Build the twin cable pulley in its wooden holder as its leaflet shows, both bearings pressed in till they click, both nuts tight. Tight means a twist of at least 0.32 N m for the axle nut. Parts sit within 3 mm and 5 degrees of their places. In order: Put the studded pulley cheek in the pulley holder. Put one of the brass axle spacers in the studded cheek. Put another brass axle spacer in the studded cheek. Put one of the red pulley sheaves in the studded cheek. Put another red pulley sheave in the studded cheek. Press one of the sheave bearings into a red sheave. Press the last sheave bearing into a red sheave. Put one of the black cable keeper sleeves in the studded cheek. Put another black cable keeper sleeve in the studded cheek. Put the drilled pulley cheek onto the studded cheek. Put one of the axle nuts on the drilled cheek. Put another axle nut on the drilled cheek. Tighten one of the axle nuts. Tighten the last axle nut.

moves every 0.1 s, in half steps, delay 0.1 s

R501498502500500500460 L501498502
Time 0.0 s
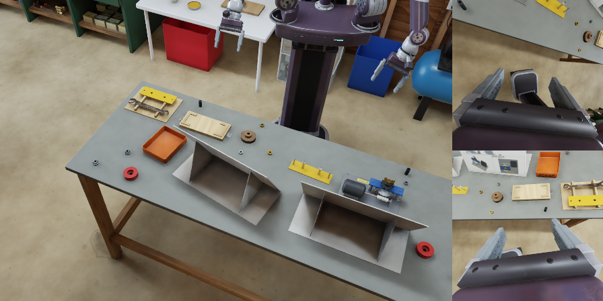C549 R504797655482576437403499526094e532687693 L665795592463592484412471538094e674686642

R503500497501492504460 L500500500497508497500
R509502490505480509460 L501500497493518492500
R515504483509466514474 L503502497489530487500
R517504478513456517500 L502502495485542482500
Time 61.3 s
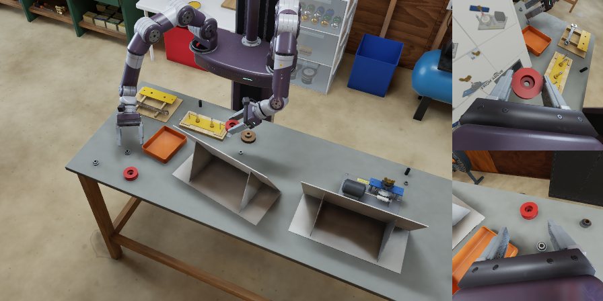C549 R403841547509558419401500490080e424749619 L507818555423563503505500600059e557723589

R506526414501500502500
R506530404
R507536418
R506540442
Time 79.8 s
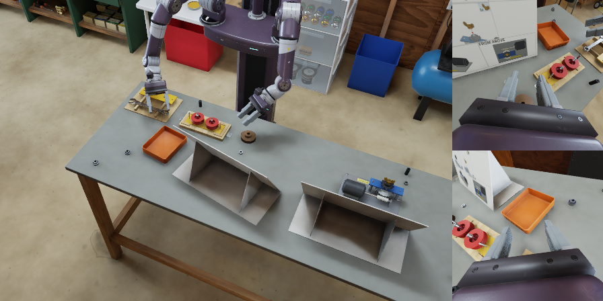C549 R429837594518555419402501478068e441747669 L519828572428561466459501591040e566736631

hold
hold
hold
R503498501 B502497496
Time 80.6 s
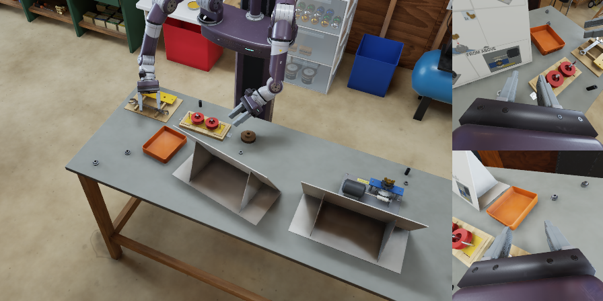C549 R415838598510555417401499488068e434748671 L505828571426560471464501593040e557737628

R493502503 B537458435
B540454429
B541451426
B540452428
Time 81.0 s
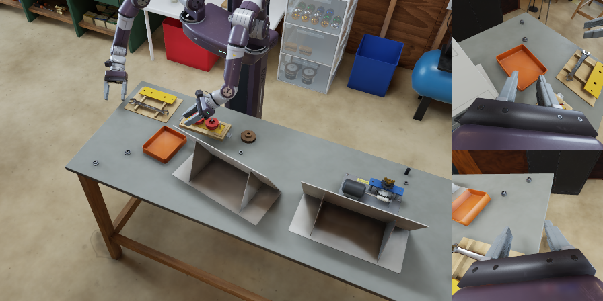C549 R369839618494555417400500508068e405748685 L453829573422561486483501599040e518737620

B538454431
B534460438
B529467449
B522476462
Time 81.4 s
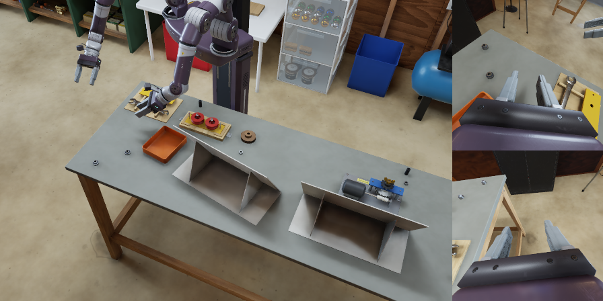C549 R327839650477555420404501528068e374748710 L399828588421561503504501600040e468736620

L510498498 B514485475
B506494490
R507494497
hold
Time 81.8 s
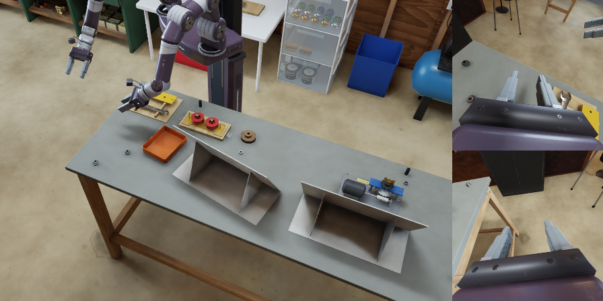C549 R320839657473555421405500532068e369748715 L389828593421561506509501600040e459736621

hold
hold
hold
hold
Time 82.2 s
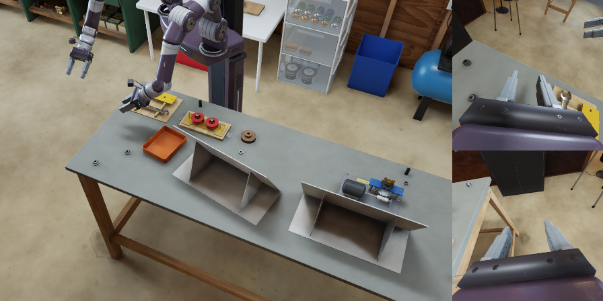C549 R320839656473555421405500532068e369748715 L390829592421561506509501600040e459737621

hold
hold
hold
L497506469501490502500
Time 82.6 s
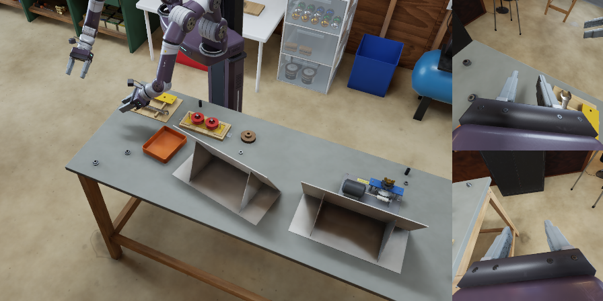C549 R320839656473555421405500532068e369748715 L390828592421560506509501600040e459737621

L490514435500478504500
L487520404500466504500
L486522385500458504500
L487524383498456507500
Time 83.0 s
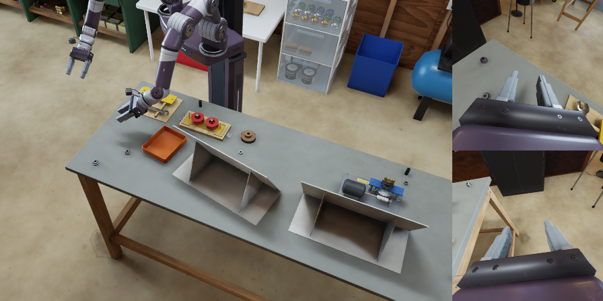C549 R320839656473555421405500532068e369748715 L387833574419558489487500599040e457744615

L491522392498460507500
L493518409498466505500
L494512429499472503500
L496508450499480503500
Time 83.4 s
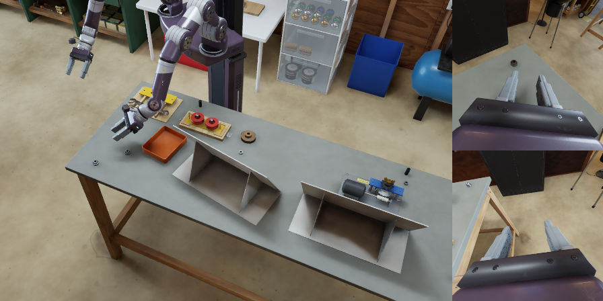C549 R320839656473555421405500532068e369748715 L385837555422555471465500594040e455752611

L499504468499486503500
L502500482498492501500
hold
hold
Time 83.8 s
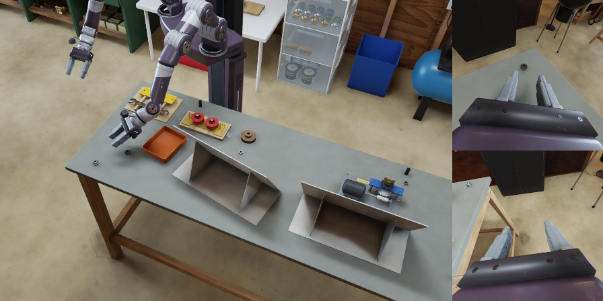C549 R320839656473555421405500532068e369748715 L384838549424555465458500591040e454756610

hold
L479514489
L455528477500498500500
L438540466
L431546460
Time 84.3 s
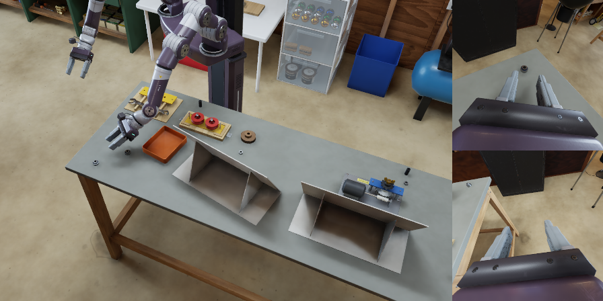C549 R320839657473555421405500532068e369748715 L379842547424555465458500591040e451761608

L440544465
L453536473
L470526484
L482522492
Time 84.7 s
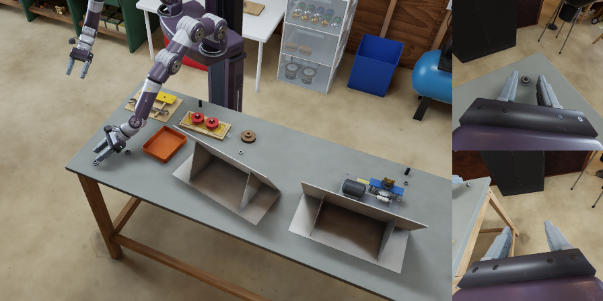C549 R320839656473555421405500532068e369748715 L366851539424555465457500590040e443776603

L490514495
L495510498
hold
hold
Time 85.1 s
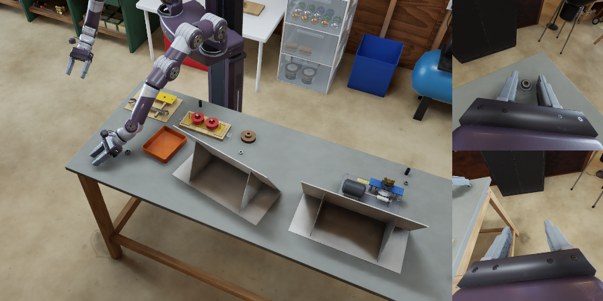C549 R320839656473555421405500532068e369748715 L363855537424555464457500590040e441782602

hold
hold
L501498502498500501460
hold
hold
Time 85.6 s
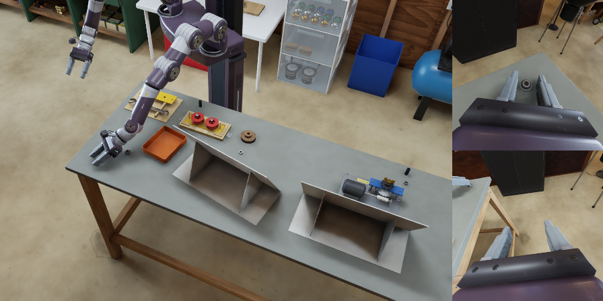C549 R320839656473555421405500532068e369748715 L363856537424554464457500590040e441783603

L503496501
hold
hold
L501482502
L501454504
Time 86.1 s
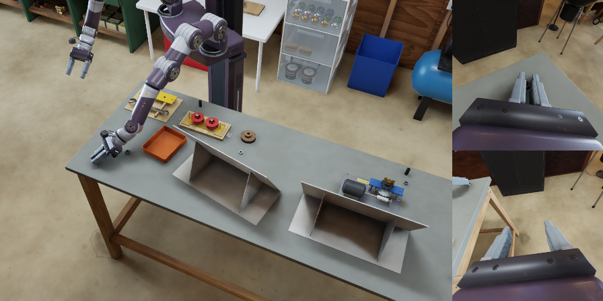C549 R320839656473555421405500532068e369748715 L363855537424554464457500590014e441783603

L505438519500504500500
L509436546500508500500
L514448580502516499500
L519464611502524499500
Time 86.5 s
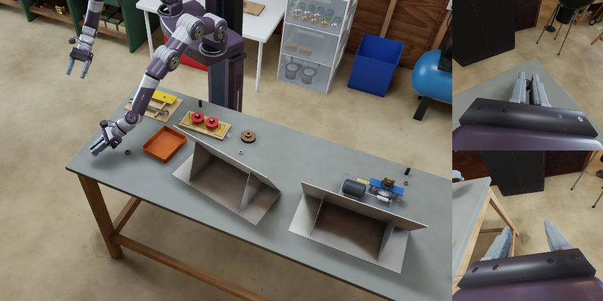C549 R320839656473555421405500532068e369748715 L364843543423554466460501592014e442771605

L520478625500528500500
L520482630500528500500
L521482633502528499500
L523482633502528499500
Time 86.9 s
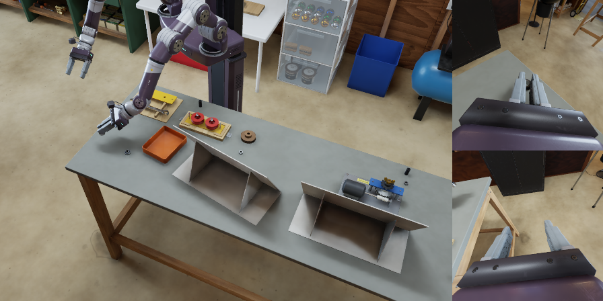C549 R320839656473555421405500532068e369748715 L368838569418554480477501597014e446757614

L524482634502530499500
L523482633502530499500
L521482627501528502500
L521484621501526502500
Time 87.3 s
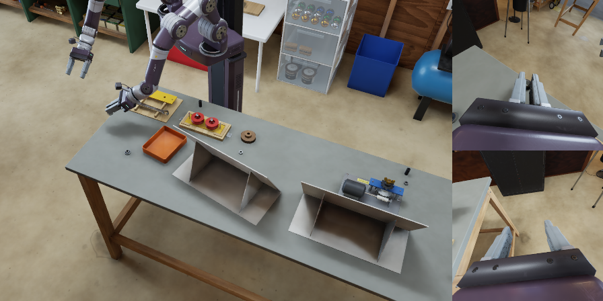C549 R320839656473555421405500532068e369748715 L373834600416554498498501600014e451745627

Re502502499 L519486606502524499500e504470533
L516488586502520499500
L512490566500516500500
L510494548501510502500
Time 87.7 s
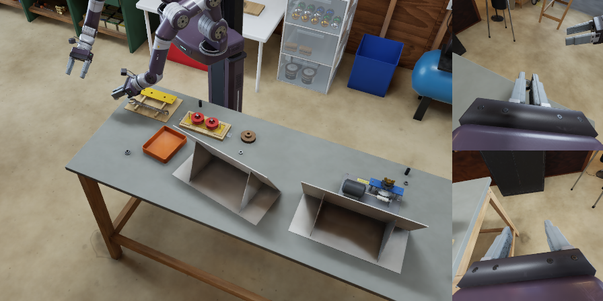C549 R320839656473555421405500532068e369748715 L376832617417555509511501599014e452741633

L507494529503506501500
L505496513
L503498503500502500500
hold
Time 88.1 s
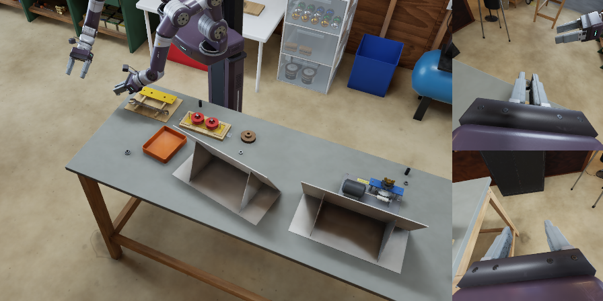C549 R320839656473555421405500532068e369748715 L377831622417554512515500599014e453739635

hold
B500501503
B499505514
L503498501 B497512529
B496518543
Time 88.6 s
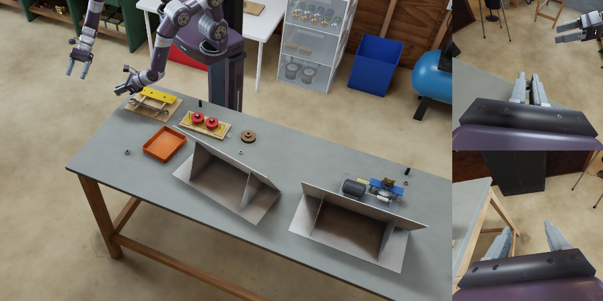C549 R322839652475555420405500530068e371748709 L380831619417554510512501599014e458739633

B495522555
B493525564
B492528570
B492529573
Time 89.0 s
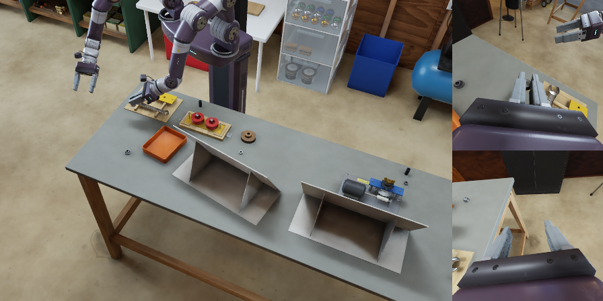C549 R339839625487555418401500516068e377748691 L401831601416554498498500600014e474739627

B492529572
B493528569
B494524561
B495520551
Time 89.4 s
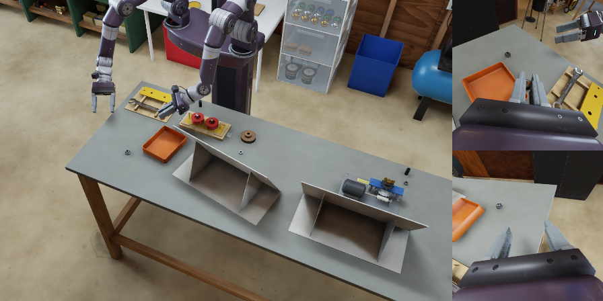C549 R370839591505555417400500494068e393748664 L436831581418554480477500597014e501739622

B496515538
B498509523
hold
hold
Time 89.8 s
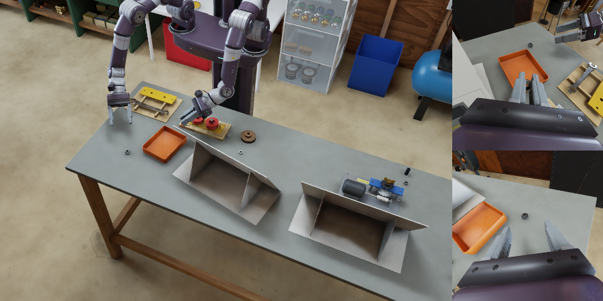C549 R390839576514555418401500483068e404748651 L457831573421554471465500594014e516739621

hold
hold
hold
R512510476500500500472
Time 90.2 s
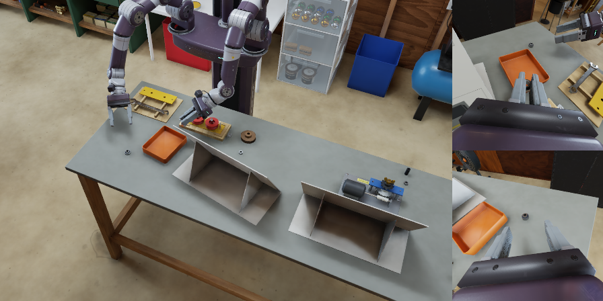C549 R390839576515555418402500482068e404748651 L456831573421554470465501594014e516739621

R519524450
R524536429498498501500
R526542422
R526540428
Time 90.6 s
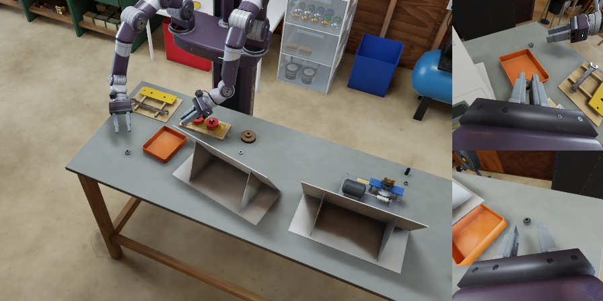C549 R393844566515555418402500482040e406755645 L456831573421554470465501594014e516739621

R521532443498500501500
R512524465
R507522480
R505516490
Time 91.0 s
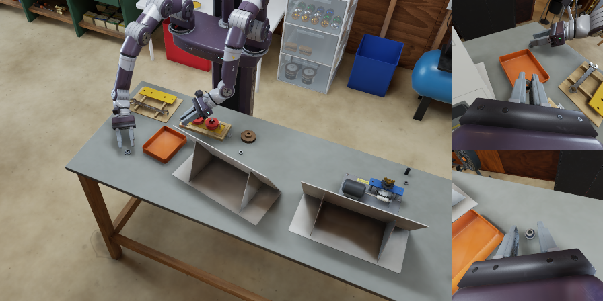C549 R397852554516555418402500481040e409766638 L456831573421554470465500594014e516739621

R502510495
R501502497
hold
hold
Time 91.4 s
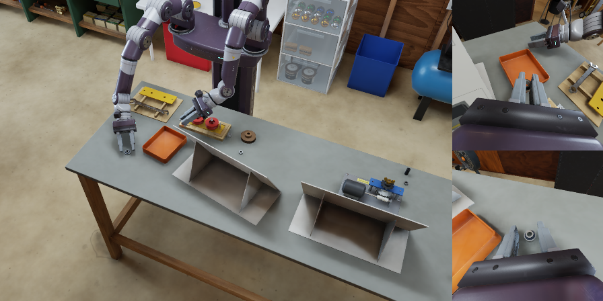C549 R397854551516554417402500481040e410770637 L456831573421554471465500594014e516739621

R501498502
hold
hold
R501498502500500500460
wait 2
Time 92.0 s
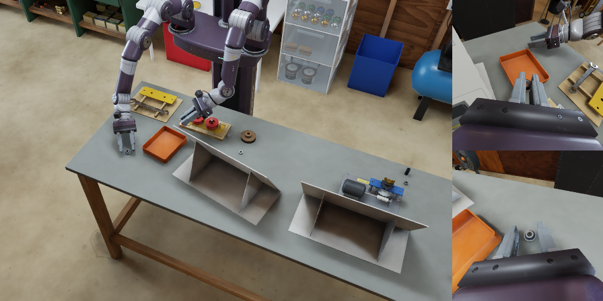C549 R397855551516554417402500481025e410770637 L456831573421554471465500594014e516739621

hold
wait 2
R501482502
R503452501
R516432513500498500500
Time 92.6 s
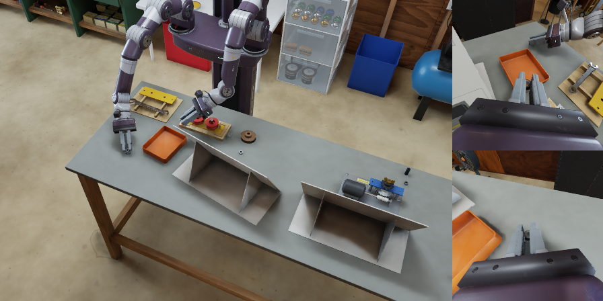C549 R397852551515554417402500481015e410769637 L456831573421554471465500594014e516739621

R539428534500494500500
R565438557500490500500
R587452576499488498500
R596464583501486497500
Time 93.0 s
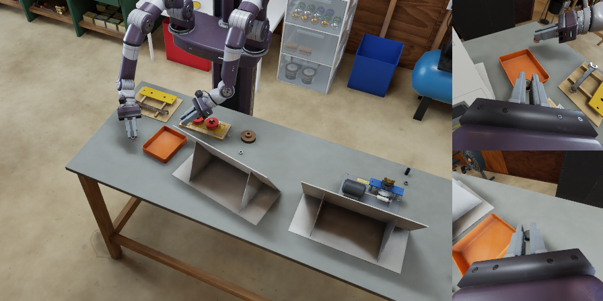C549 R407839560518554418403499478015e414753641 L456831573421554471465500594014e516739621

R595468579502486499500
R583472571500486500500
R570476561499488498500
R555482548499490498500
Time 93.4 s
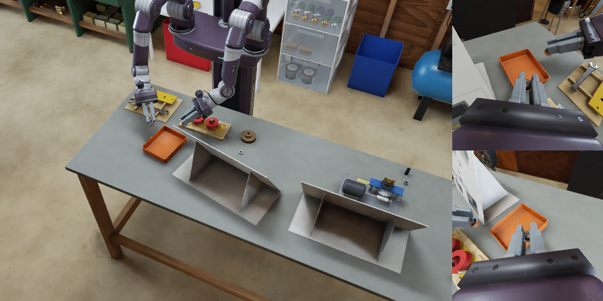C549 R425832577525554420405499470015e422740649 L456831573421554471465500594014e516739621

R538488532
R525492520499496498500
hold
hold
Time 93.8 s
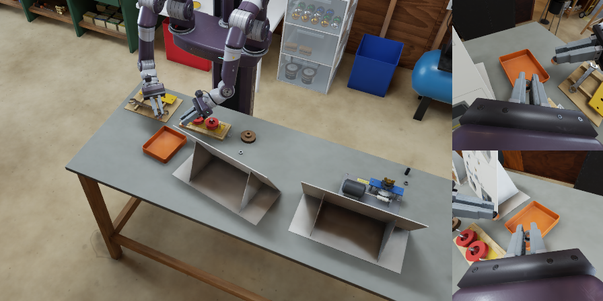C549 R432830583529554421406500466015e425735652 L456831573421554471465500594014e516739621

hold
hold
B497502500
B488509501
B476518502
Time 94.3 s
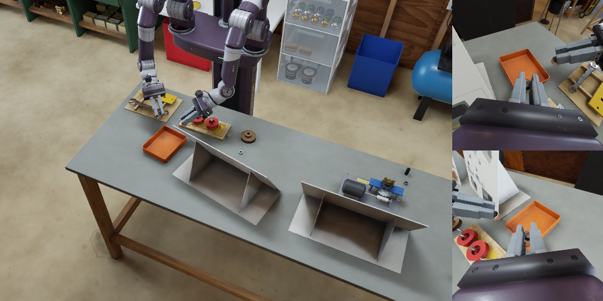C549 R432830583529554421406500466015e426735652 L457831573421554471465500594014e517739622

R511494506501500502500 B465525502
B457531502
B454534502
B456533502
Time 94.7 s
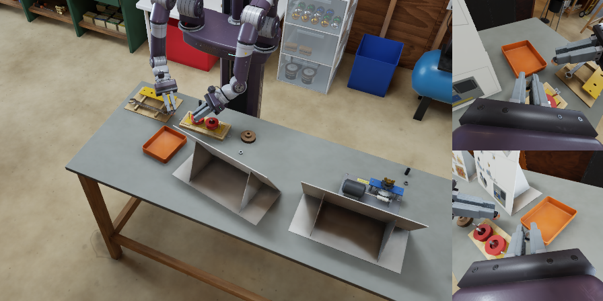C549 R448830591529554421406500465015e441735660 L472831581421554470465501594014e532739630

B461529502
B469523501
B480514501
hold
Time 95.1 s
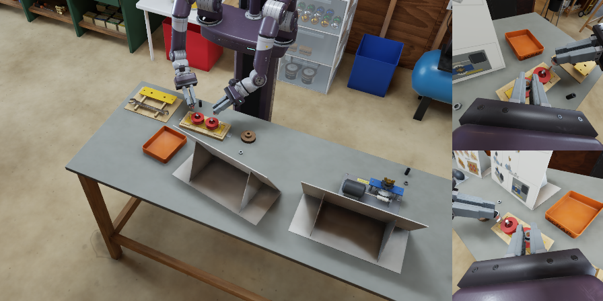C549 R467830601529554421406500465015e459735670 L492831591421554470464500593014e550739640

hold
hold
hold
hold
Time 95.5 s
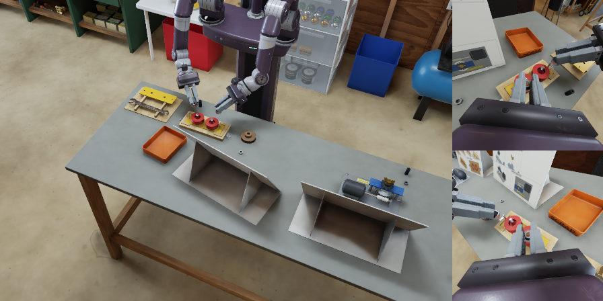C549 R468831602530554422406500465015e461735671 L493831592422554470464500593014e552739641

hold
hold
hold
L480504493
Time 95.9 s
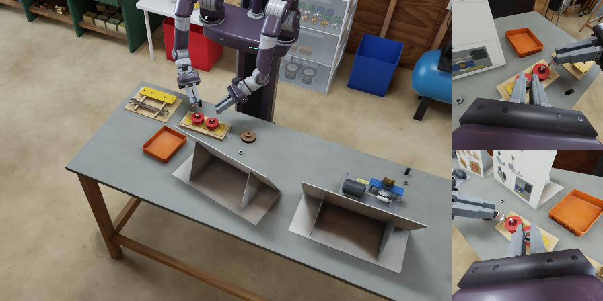C549 R469830602530554421406500465015e461735671 L493831592422554470464500593014e552739641

L463508488
L463510488502500499500
L473510491
L485510495
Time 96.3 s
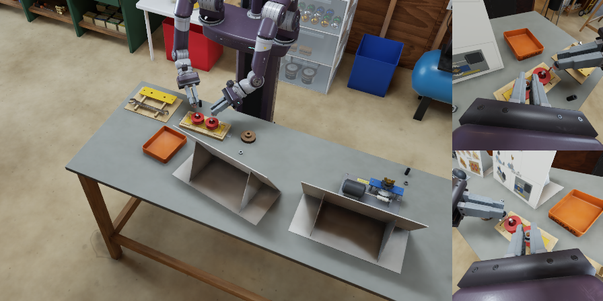C549 R469830602530554421406500465015e461735671 L487833590422555470464500593014e549742639

L496514500
L501512502
L501508502
hold
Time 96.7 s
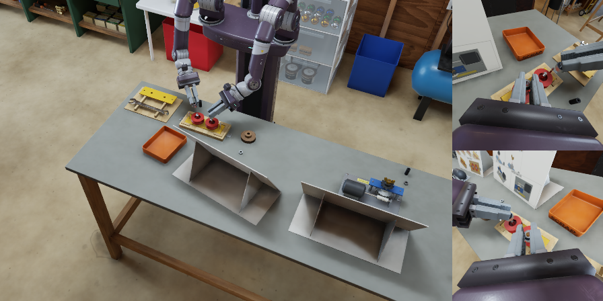C549 R469830602530554421406500465015e461735671 L485836589422555470464500593014e547745638

hold
hold
L503500503
L505500502
L505500502498498501500
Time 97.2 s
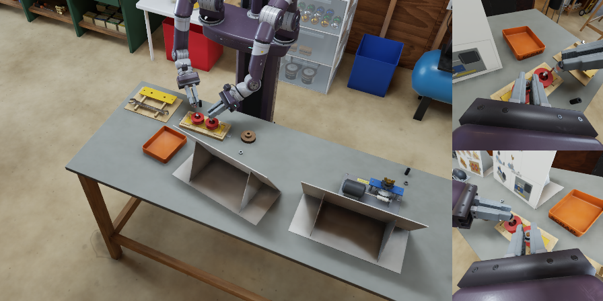C549 R469830602530554421406500465015e461735671 L485837589422555470464500593014e547745638

hold
L501500502
L501506502
L501510502
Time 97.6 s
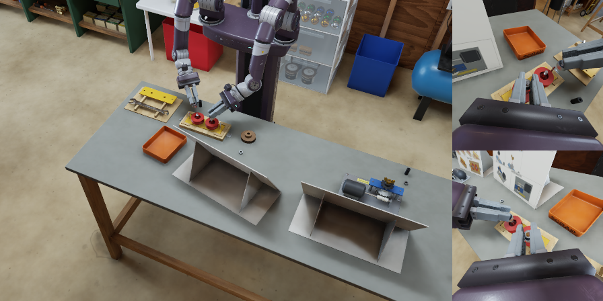C549 R469830602530554421406500465015e461735671 L486837589422554469463500593014e547746638

L501508502
L501510502
L501510502
L501508502
